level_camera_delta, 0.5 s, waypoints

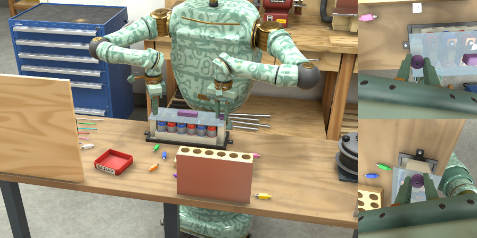R -105 800 1523, 0 100 0, -22 0 98, 25. L 157 800 1464, 0 100 0, -88 0 47, 25. Base. Camera 917, -1 49 87, 100 1 0

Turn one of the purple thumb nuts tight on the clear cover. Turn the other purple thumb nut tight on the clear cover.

R500501501500598500475 L500499501500634500475 B500500500
